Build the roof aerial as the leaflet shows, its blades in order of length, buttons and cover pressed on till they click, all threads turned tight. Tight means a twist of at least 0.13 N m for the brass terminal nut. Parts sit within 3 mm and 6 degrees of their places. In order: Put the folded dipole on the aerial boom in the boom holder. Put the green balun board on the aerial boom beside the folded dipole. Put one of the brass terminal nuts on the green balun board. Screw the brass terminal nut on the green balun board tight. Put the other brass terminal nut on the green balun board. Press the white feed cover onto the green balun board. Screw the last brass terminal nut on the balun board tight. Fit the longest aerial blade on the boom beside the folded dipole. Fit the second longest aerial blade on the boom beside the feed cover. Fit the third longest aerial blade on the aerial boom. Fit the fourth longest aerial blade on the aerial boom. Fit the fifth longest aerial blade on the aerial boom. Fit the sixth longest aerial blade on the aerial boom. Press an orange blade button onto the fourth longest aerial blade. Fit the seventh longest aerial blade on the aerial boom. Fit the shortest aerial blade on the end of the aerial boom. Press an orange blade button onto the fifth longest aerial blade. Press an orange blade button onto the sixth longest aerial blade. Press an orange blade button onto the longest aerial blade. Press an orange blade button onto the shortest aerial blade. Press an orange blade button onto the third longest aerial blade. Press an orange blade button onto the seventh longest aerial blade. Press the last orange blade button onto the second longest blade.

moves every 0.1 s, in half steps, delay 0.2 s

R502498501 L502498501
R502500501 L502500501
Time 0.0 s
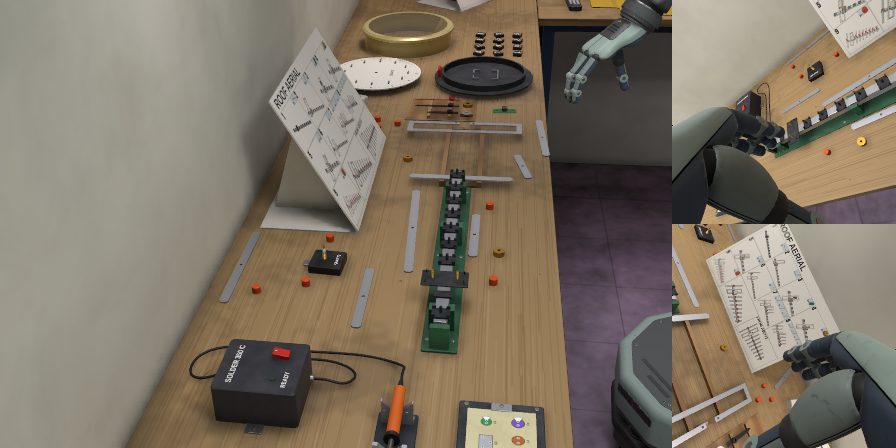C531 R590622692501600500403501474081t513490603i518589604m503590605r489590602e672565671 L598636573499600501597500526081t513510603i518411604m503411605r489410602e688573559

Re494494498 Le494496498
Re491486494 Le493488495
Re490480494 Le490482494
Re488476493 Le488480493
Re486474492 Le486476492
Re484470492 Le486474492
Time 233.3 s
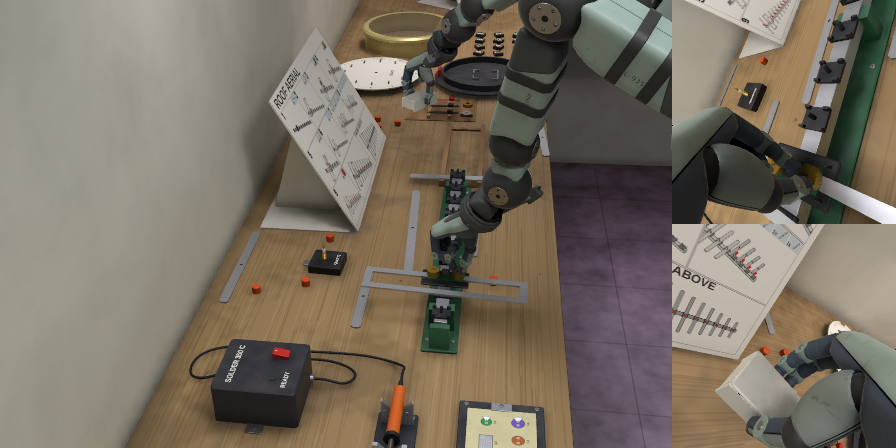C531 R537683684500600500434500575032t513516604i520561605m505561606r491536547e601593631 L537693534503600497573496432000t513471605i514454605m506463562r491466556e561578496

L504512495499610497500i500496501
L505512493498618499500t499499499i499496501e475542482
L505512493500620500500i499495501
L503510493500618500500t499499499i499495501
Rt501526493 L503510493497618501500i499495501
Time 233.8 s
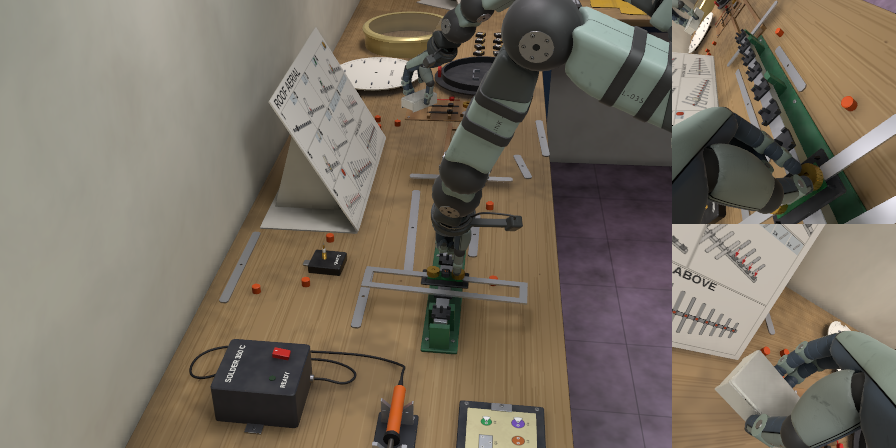C531 R537683684500600500434500575032t514516604i520561605m505561605r491536547e601593631 L537693535499600496486496401000t513470605i514454605m506463562r491466556e554583487

L503510493497618501500
L503510493498620499500
L503506493498592499500i499496502
L503496493499544502500t499502501
L502492494499486502500
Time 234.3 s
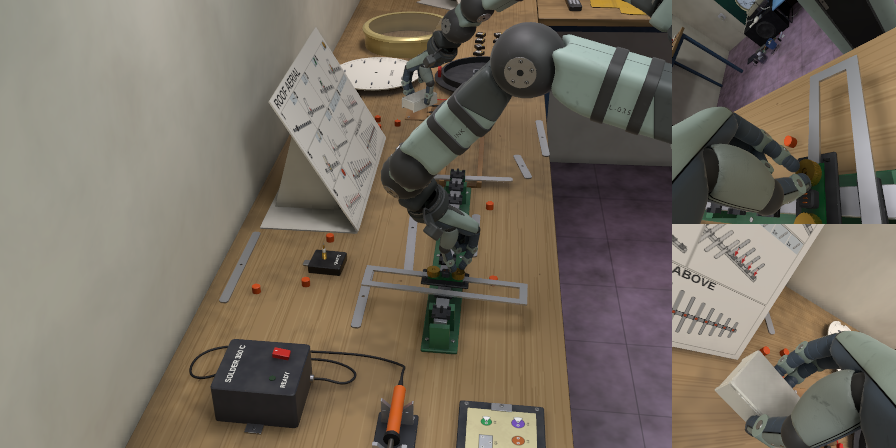C531 R537683684500600500434500575033t513516605i520561605m505561605r491536547e601593631 L537693535495600499406495465000t513468604i513451605m506463562r491466556e553595497

L502494494500430500500i500499500
L501496496500396500500i500499500
L501498498500386500500i500502499
L501498498500384500500i500503499
L501498498500382500500
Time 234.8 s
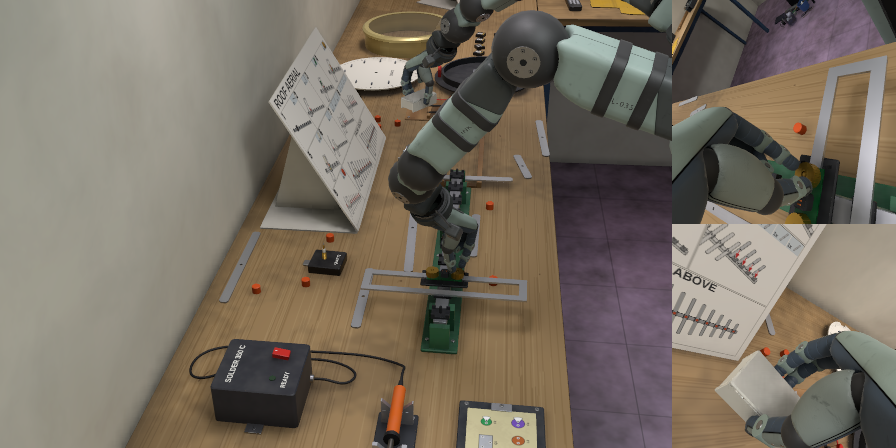C531 R537683684500600500434500575033t513516605i520561605m505561605r491536547e601592631 L537692534496600496432494427003t512470605i513448607m506463562r491466556e553591494

L499498497502382501500
L499498497501384503500i500501500
Rt501527492 L499498497499390502500e517478517
L501498498500398500500
L501500498502410501500
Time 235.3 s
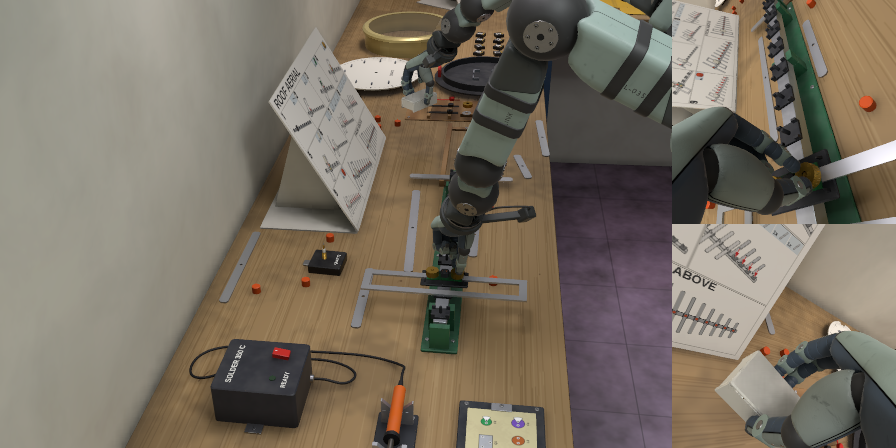C531 R537683684500600500434500575033t513516605i520561605m505561605r491536547e601593631 L537692534502600495533495406001t512471605i513451606m506463562r491466556e556580487

L501508496501446503500
L501514496501488503500
L500514496500536500500
L500512494499572497500
L502512494497596497500t500499500i499496501
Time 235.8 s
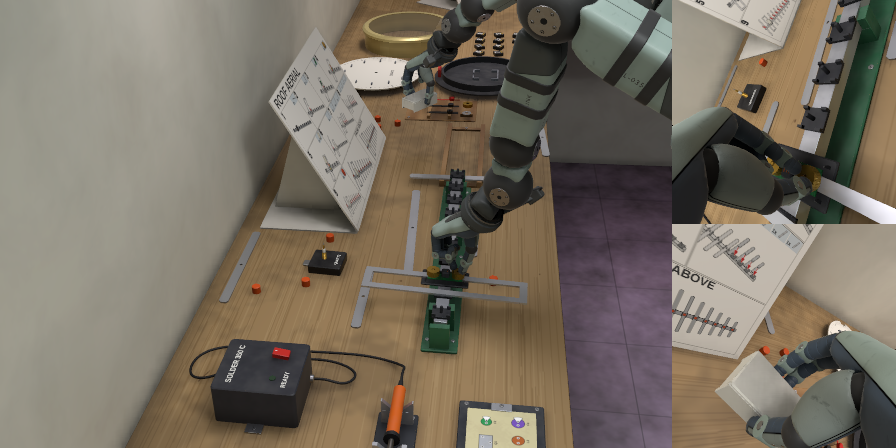C531 R537683684500600500434500575032t513516605i520561605m505561605r491536547e601593631 L537693535502600498572497431000t512471605i514454605m506463562r491466556e560578495

L502512494498610499500
L503512493498616499500i499495501
L503510493500620500500
L503510493500622500500i499494501
L500510494499620502500
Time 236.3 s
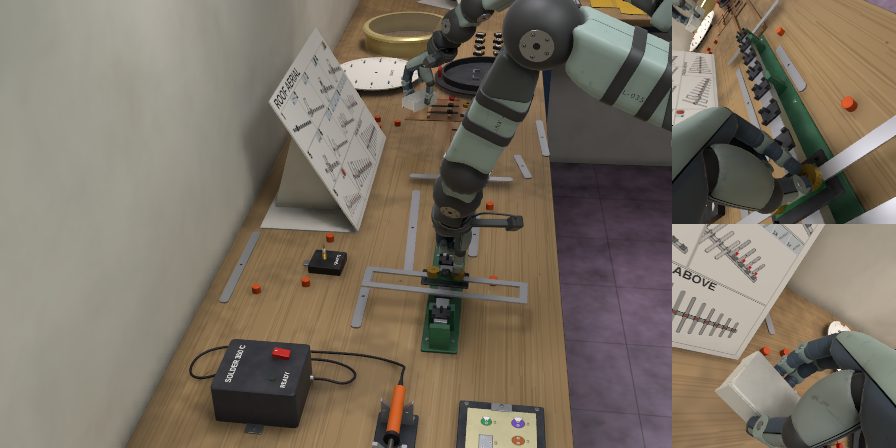C531 R537683684500600500434500575032t513516605i520561605m505561605r491536547e601593631 L537693535499600495487495401000t513470605i514453605m506463562r491466556e554583488

L500510494499620502500i499495502
L500510494499620502500t499501500
L500506494500594500500
L500498494498548499500
L500494494500490500500t499502500
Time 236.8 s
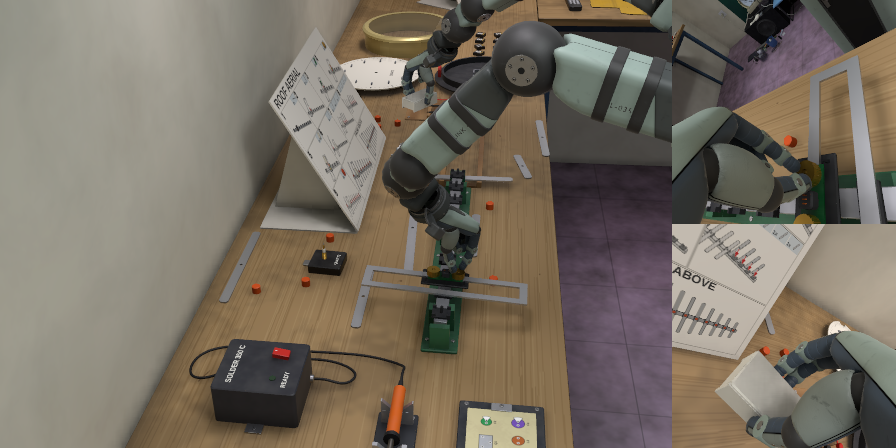C531 R537683684500600500434500575032t513516605i520561605m505561605r491536547e601593631 L538693535494600499407494464000t513469604i513451606m506463562r491466556e554595498

L502494494500432500500
L502494494500396500500
L501496496501386503500i500500499
L501498498501384503500i500502499
L498498499500384500500i500503499
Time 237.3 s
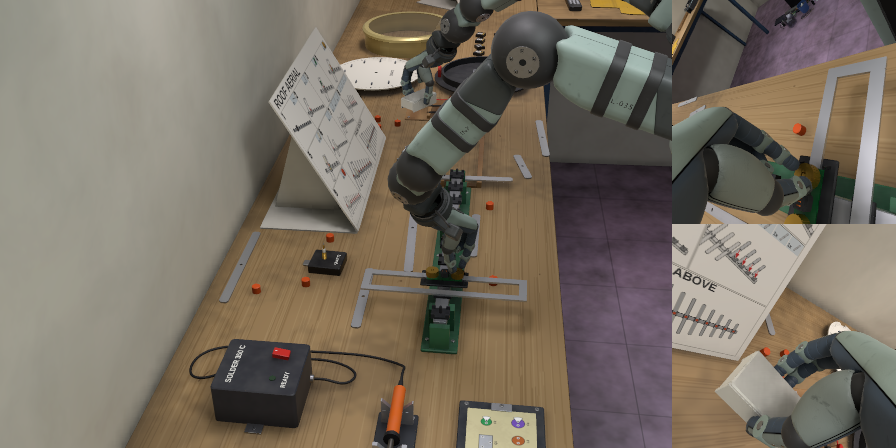C531 R537683684500600500434500575032t513516605i520561605m505561605r491536547e601592631 L537692534496600496432495427002t513470604i513448607m506463562r491466556e553591495

L498498499500384500500i500502500
L499498497502382501500e514470492
L500498496502388501500
L501498496501398503500
L501500498499410502500
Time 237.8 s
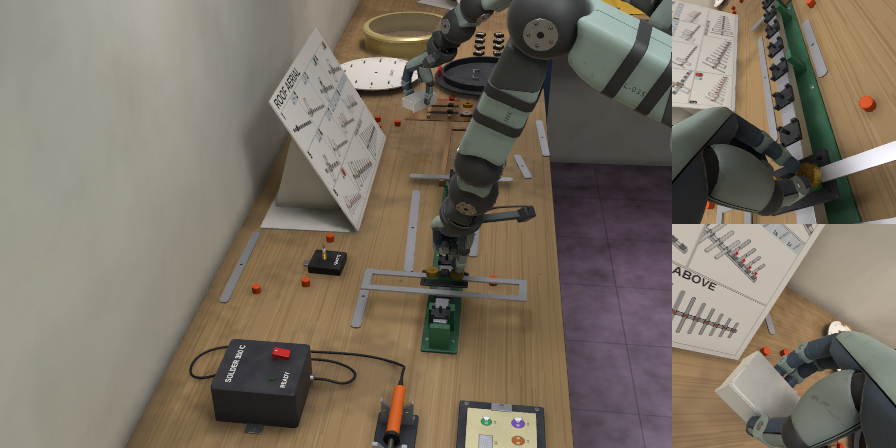C531 R537683684500600500434500575032t513516605i520561605m505561605r491536547e601593631 L537692534502600495533495406001t512470604i513451606m506463562r491466556e556580488

L501508498502446501500
L501516498502486501500
L500514496500534500500
L502512494498574499500
L502512494498598499500i500497501
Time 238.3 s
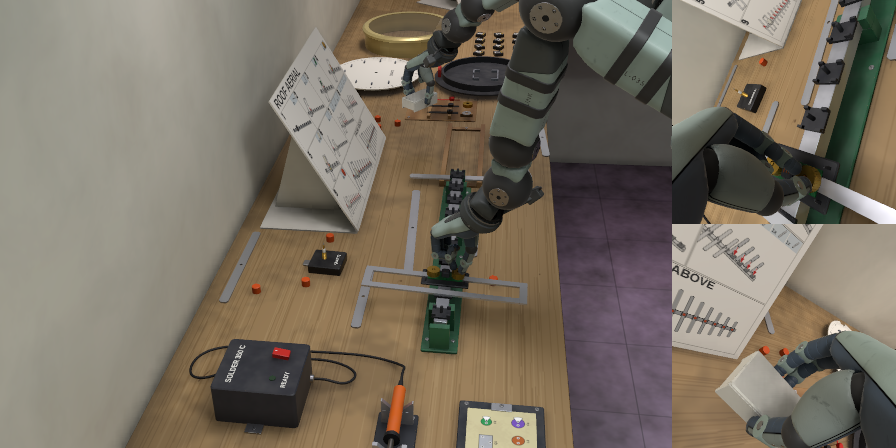C531 R537683684500600500434500575032t513516605i520561605m505561605r491536547e601593631 L537693535503600498573497432000t513470604i514454605m506463562r491466556e561578496

L502512494498612499500t499499500i499496501
L500512494498618499500
L500512494498618499500i499495501
L500512494500620500500
L500512494502620501500t497501501
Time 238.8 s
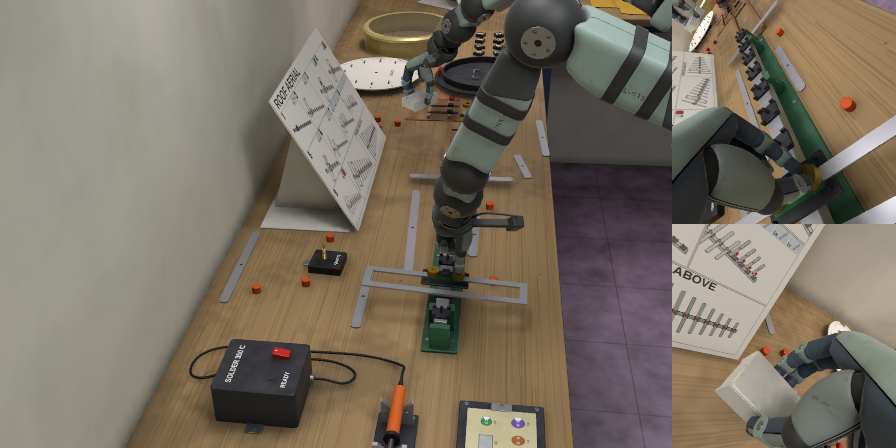C531 R537683684500600500434500575032t513516605i520561605m505561605r491536547e601593631 L538693535499600495487495401000t514469604i514453605m506463562r491466556e555583489

L500512496502620501500i499496501
L500512496499620502500t496503501
L501506496500594500500t495504501
L503498497500548500500t495505501
L503494493500490500500
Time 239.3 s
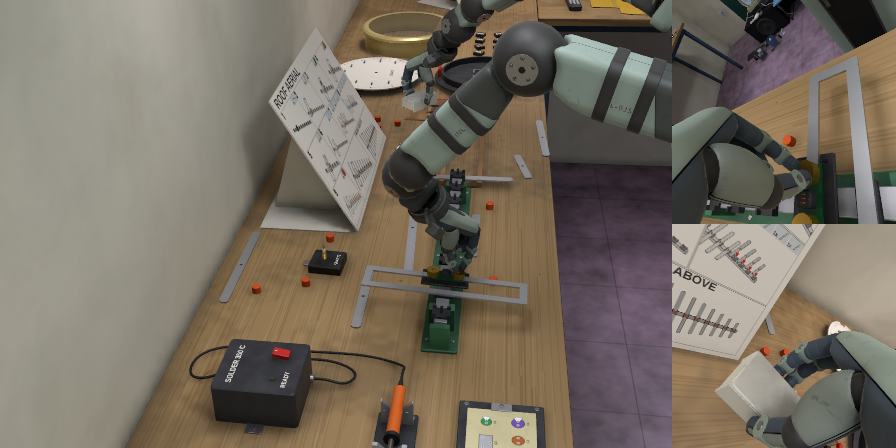C531 R537683684500600500434500575032t513516605i520561605m505561605r491536547e601593631 L537693535494600498407494464000t514468604i513450606m506463562r491466556e554595498

L501494492500432500500i500498500
L500494494502396501500t501500500
L501496498502384501500i501502500
L500498500500384500500i500502500
L500498500500384500500i500502500e503462465
